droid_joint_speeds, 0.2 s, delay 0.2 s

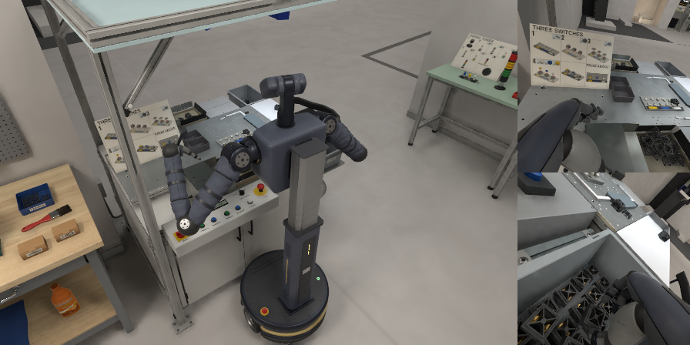R joints -15 43 24 89 69 -61 -40, 413 -517 71, 0 1 -100, 95 30 0, 27, tips 15 18 124, 15 76 125, 6 43 74, -10 40 66, -21 40 59. L joints -18 50 43 135 85 -79 50, 382 307 361, 9 -70 -71, -97 -21 9, 96, tips 15 12 123, 21 -106 124, 4 -106 125, -13 -107 122, -28 -104 102. Torso joints 766. Base. Camera -937 742 1350, 66 -41 -64, -54 -84 -2

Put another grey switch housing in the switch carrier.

[0.03, 0.00, -0.02, -0.05, 0.02, 0.00, -0.03, 0.71, 0.000, 0.000, 0.000, 0.000, 0.000, 0.000, 0.000, 0.000, 0.000, 0.000, 0.000, 0.000, 0.000, 0.000, 0.000, 0.00, 0.01, -0.01, 0.00, 0.00, 0.00, 0.01, 0.00, 0.000, 0.000, 0.000, 0.000, 0.000, 0.000, 0.000, 0.000, 0.000, 0.000, 0.000, 0.000, 0.000, 0.000, 0.000, 0.000, 0.000, 0.000, 0.00]
